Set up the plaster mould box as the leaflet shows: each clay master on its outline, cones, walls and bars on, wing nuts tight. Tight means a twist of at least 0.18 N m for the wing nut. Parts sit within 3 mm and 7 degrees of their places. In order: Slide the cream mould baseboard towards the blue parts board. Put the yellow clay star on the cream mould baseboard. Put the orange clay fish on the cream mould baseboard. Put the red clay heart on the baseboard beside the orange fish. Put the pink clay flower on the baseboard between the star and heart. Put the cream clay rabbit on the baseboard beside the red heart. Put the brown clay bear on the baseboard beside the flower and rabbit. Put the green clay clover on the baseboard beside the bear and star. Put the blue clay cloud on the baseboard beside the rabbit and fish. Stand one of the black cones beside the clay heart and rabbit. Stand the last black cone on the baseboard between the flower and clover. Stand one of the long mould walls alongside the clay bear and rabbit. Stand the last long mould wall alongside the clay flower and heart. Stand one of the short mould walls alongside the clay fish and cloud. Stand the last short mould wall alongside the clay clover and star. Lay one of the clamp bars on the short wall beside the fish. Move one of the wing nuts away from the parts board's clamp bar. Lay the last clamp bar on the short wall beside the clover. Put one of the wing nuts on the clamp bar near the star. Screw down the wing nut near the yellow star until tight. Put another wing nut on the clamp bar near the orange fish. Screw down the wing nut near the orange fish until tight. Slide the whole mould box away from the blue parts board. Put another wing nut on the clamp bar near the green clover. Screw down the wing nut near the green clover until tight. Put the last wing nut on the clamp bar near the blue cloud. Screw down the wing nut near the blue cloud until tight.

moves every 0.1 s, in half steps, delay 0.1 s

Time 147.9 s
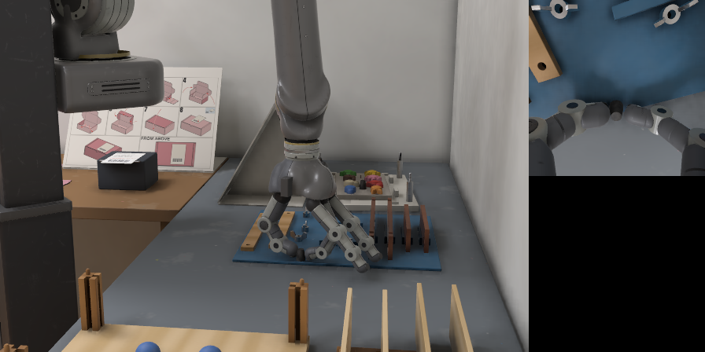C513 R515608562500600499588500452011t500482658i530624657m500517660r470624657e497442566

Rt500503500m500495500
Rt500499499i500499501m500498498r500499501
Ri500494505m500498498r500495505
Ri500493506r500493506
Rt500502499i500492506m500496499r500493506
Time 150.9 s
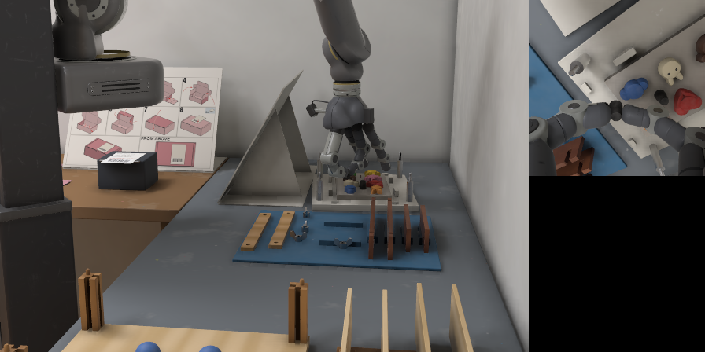C513 R547594661502600501558498581009t500482658i530611667m500514660r470611667e505449610

R536510615502452496500
R535510608500454496500
R533516597500458496500
R524518576501468498500
R515514547501480498500
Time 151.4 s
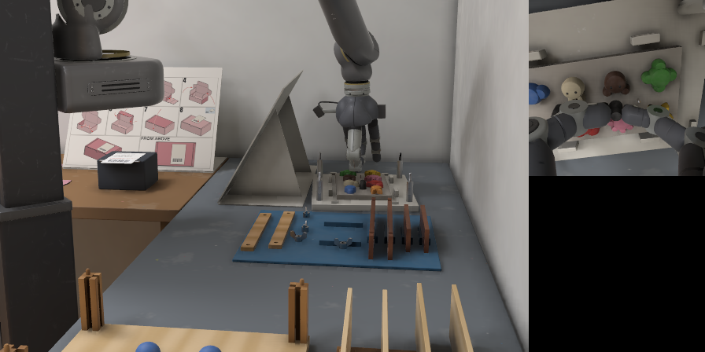C513 R555597687503600502523497597009t500482657i530611667m500514660r470611667e509463623

R510508524502490496500
hold
hold
hold
R500500500
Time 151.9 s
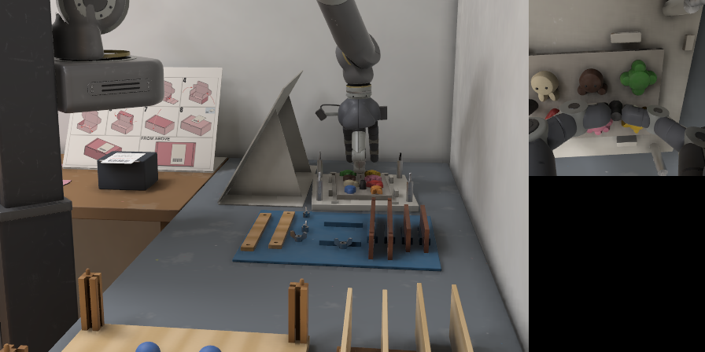C513 R557599692505600503517497599009t500482658i530611667m500514660r470611667e510468627

hold
R502504501501500503500
R503508499500500504500
R503506499
R500504500
R499504502
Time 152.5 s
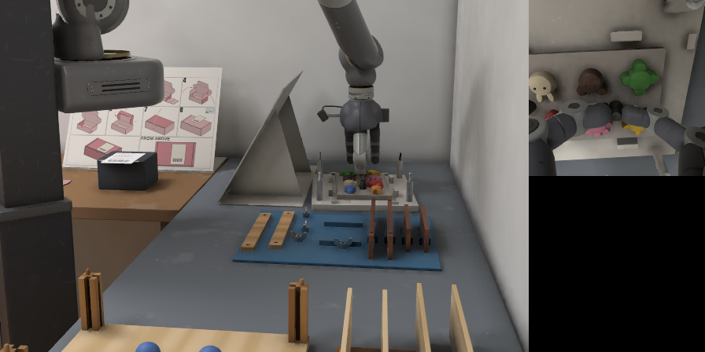C513 R557600692503600503517497598009t500482657i530611667m500514660r470611667e510470626

R500508500
R500510500
R500508500
hold
hold
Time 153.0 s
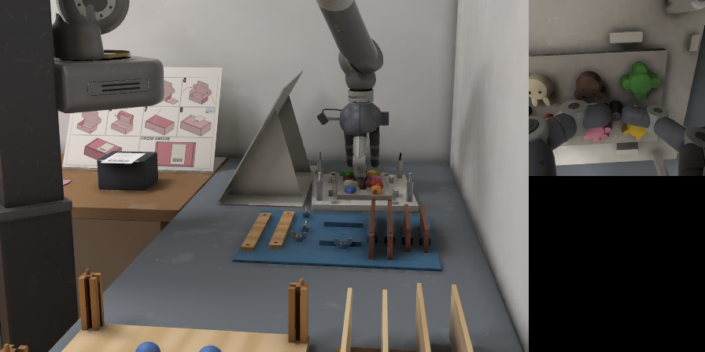C513 R557602692503600503517497599009t500482658i530611667m500514660r470611667e511471627

hold
R500500500t500501500m500498499
R500502500t500500499m500499500
Rt500498500m500502500
Rt500497500m500503500
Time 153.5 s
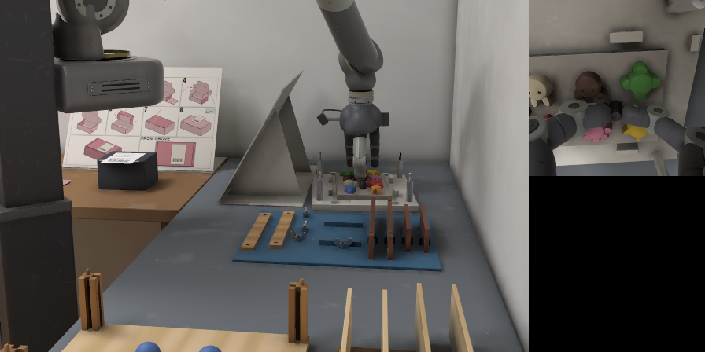C513 R557603692503600503517497598009t500482657i530611667m500515661r470611667e511471627

Rt500498500
hold
Rt500501500i500507495r500507495
Rt500501500i500510493r500510493
Ri500511492r500511492
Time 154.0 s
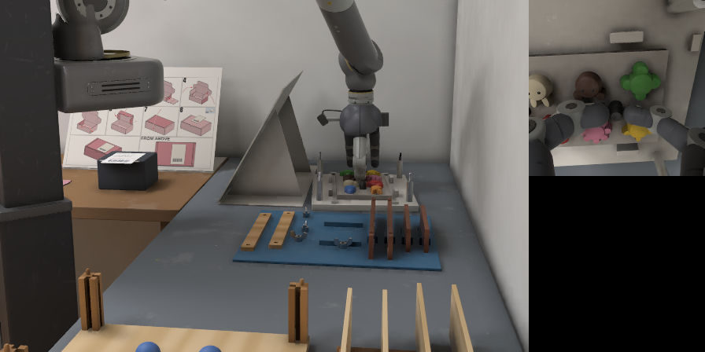C513 R557603692503600503517497598014t500480657i530614665m500517661r470614665e511471627

Ri500507494r500508494
Ri500504496
R500492500r500502498
R500480500i500502498
R499466491500504500500r500501499
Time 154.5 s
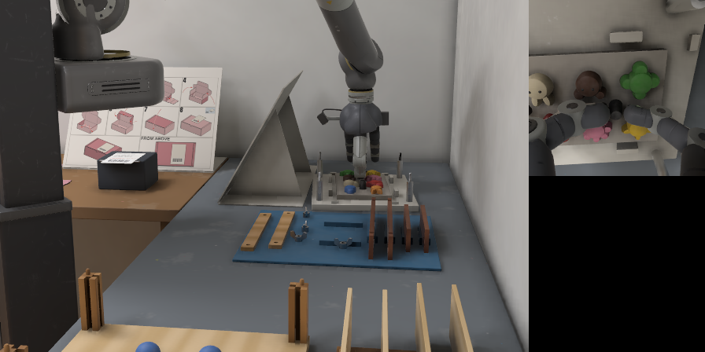C513 R557601692503600503517497598014t500480657i530624657m500517661r470622659e510470627

R498454480500510500500r500503497
R498454475500512500500i500501500
R499466478500512500500e495470476
R500482485500508500500
R501492494
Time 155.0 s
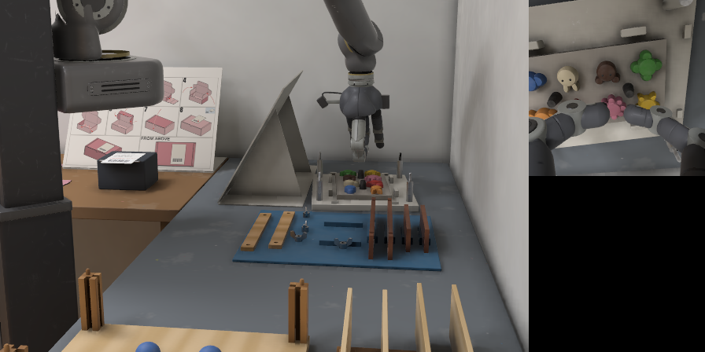C513 R557591686504600503526496596014t500480657i530625657m500517661r470622659e509461621

hold
hold
hold
Rt500497503i500498501m500503502r500502498
Rt500482515i500490508m500518513r500495504
Rt500457522i500479515m500545520r500483512
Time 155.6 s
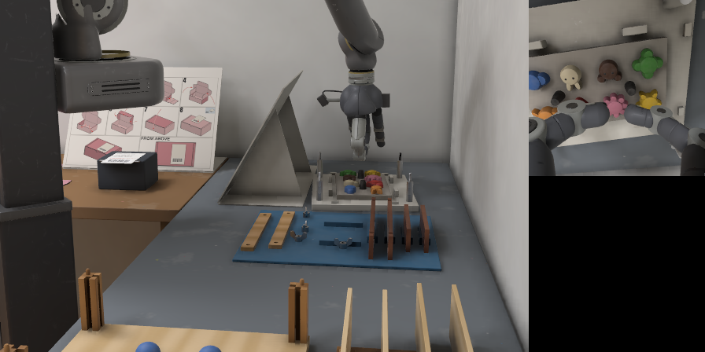C513 R557591686503600503526496596016t500479659i530623658m500519662r470621660e509461621

Rt500440517i500473517m500560516r500474516
Rt500444505i500475514m500553504r500479511
Rt500466498
Rt500482496m500514497
Rt500492497r500499499
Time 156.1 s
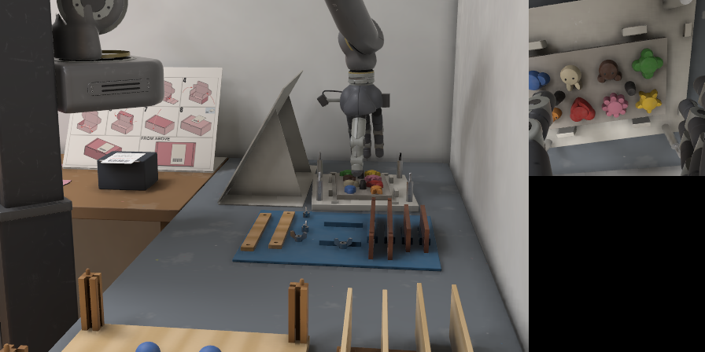C513 R557591686503600503526496596150t500413678i530592677m500587679r470591678e509461621

Rt500495498r500499500
R500500496500502500500t500506499i500491500m500491500r500490500
R498498488500506500500t500511499i500487500m500488500r500487500
R499496482500510500500t500511500i500489500m500489500r500488500
R499496478500512500500t500509499i500489499m500490499r500489499
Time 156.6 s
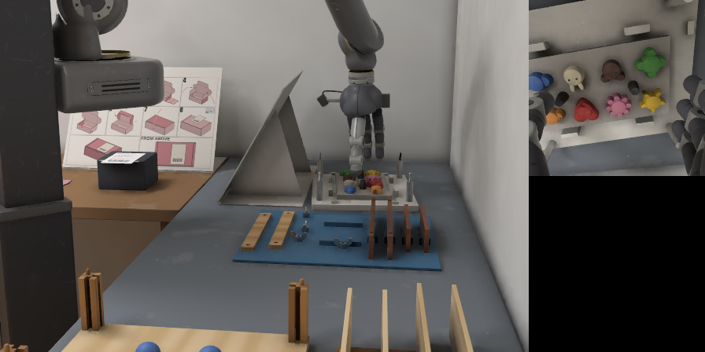C513 R557590684504600503530496595136t500419676i530579678m500579679r470579678e508459620

R496496468500516500500t500507500i500489500m500490500r500488500
R497494455501522498500t500506500i500489500m500490500r500488500
R497492445499526497500t500506500i500488500m500489500r500487500
R496492442499530497500t500507500i500488500m500489500r500488500
R495492439501532498500t500508500i500488500m500489500r500488500
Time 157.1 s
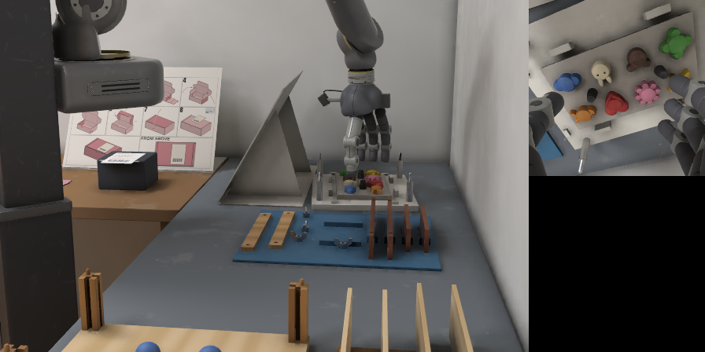C513 R556589672506600502551496586111t500428676i530562678m500563678r470560678e506452615

R494492432501534498500t500509499i500488500m500489500r500488500
R494490428501536498500t500509499i500488500m500489499r500488500
R496490429501536498500t500510500i500488500m500489500r500488500
R495490430502534496500t500510500i500488500m500488500r500488500
R495492430502534496500t500511500i500488500m500488500r500488500
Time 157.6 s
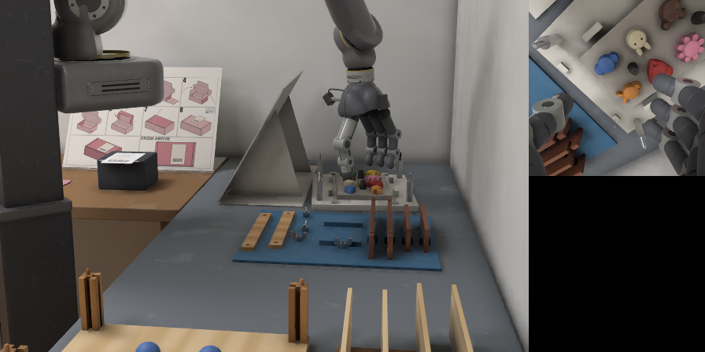C513 R555586652509600501576492564083t500440676i530544678m500547678r470543678e501442608

R495496430501536498500t500511500i500488500m500488500r500488500e488478473
R495504430501536498500t500511500i500488500m500488500r500488500
R496510429502534496500t500512500i500488500m500488500r500488500
R496510433503534497500t500512500i500488500m500488500r500488500
R495512430503536497500t500512500i500488500m500488500r500488500
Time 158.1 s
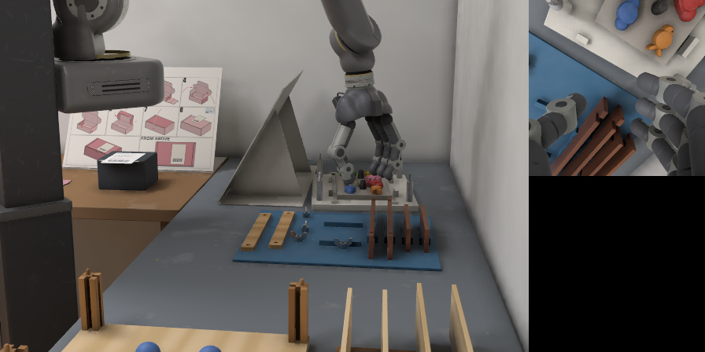C513 R553587633512599499593489534049t500456676i530527678m500529678r470525678e498437602

R496514429502536496500t500512500i500494500m500488500r500495500
R495514435502534496500t500512500i500494500m500495500r500496500
R495512439503530497500t500513500m500495500r500498500
R495512441503528497500t500513500m500498500
R496512442503528497500t500502500
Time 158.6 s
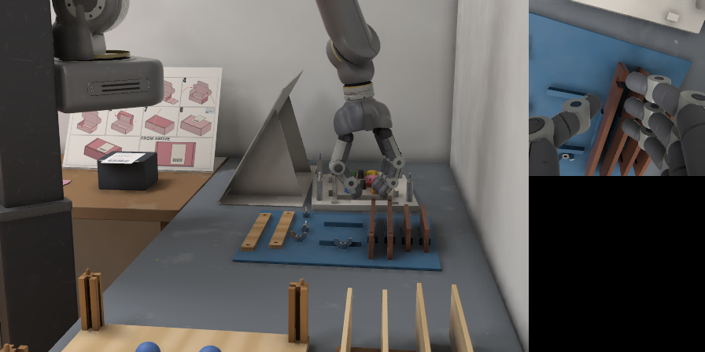C513 R552591614515599498599485503021t500473676i530518678m500518678r470518678e497436598

R496510453502524496500t500505498i500496499m500496499r500496499
R497506466502518496500t500503500i500499500m500499500r500499500
R497504477501512498500t500508498i500497499m500497499r500497499
R498504480500510500500t500512496i500495498m500495498r500495498
R499504487500506500500t500500501i500501500m500501500r500501500
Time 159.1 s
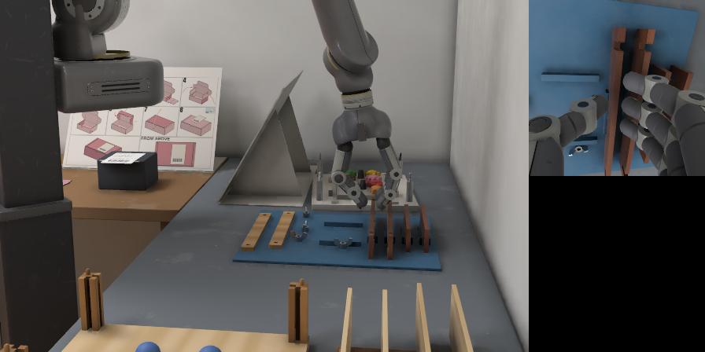C513 R551593605517599497598483486009t500481674i530514677m500514677r470514677e497436596

R500502496t500499502i500503501r500503501
Rt500497502
hold
hold
R501508498501502498500
R500516496
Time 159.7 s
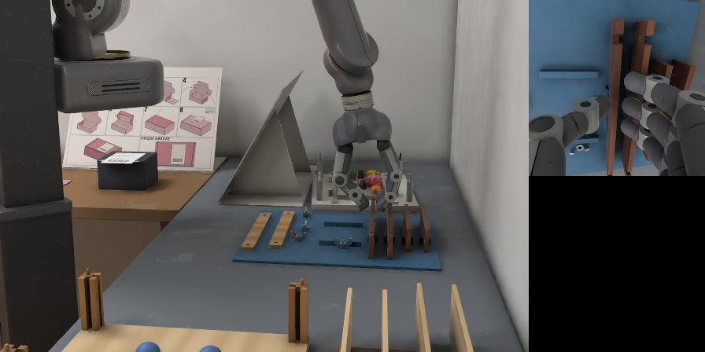C513 R551593604517599497597483485012t500481676i530517678m500516678r470517678e498436597

R496518498
R496516500
R493514501
R493512501
hold
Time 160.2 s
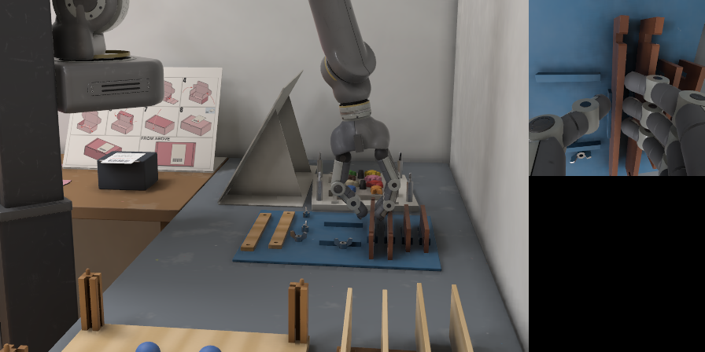C513 R550598604517598497597482485012t500481676i530517678m500517678r470517678e500439598

hold
hold
hold
R502500501t500504500i500495500m500496500r500495500
R504500500
Rt500504500i500494500m500495500r500495500
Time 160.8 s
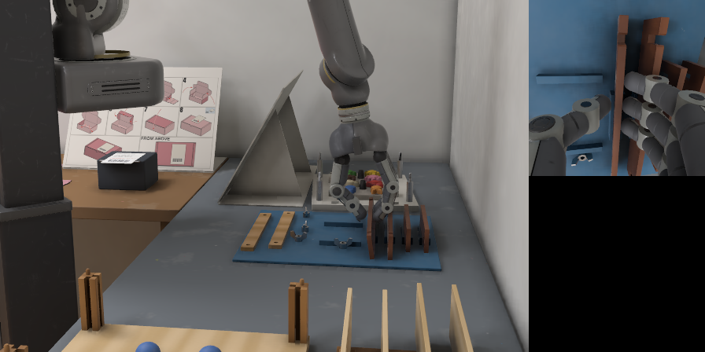C513 R550598604517598497597482485008t500483676i530514678m500514678r470514678e500439599

Rt500504500i500494500m500495500r500495500
Rt500499500i500499500m500495500r500499500
Rt500505498i500497498m500498499r500497499
Rt500511495i500494497m500496497r500494497
Rt500517492i500491496m500493496r500492496
hold
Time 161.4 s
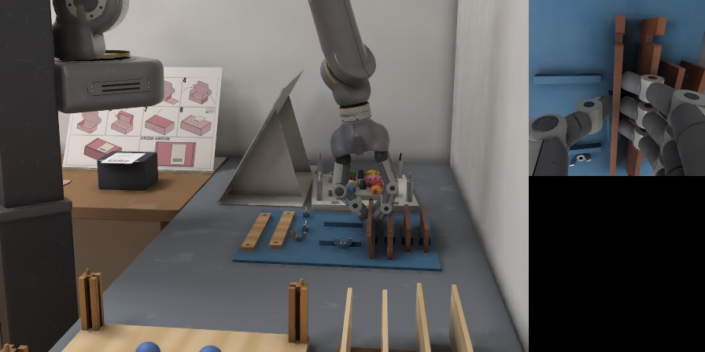C513 R550598604517598497597482485003t500485675i530512678m500512678r470512678e500439599

Ri500491496m500492497r500492496
Rt500514494
hold
Rr500492497
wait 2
R497486501
R494470504
R494452519
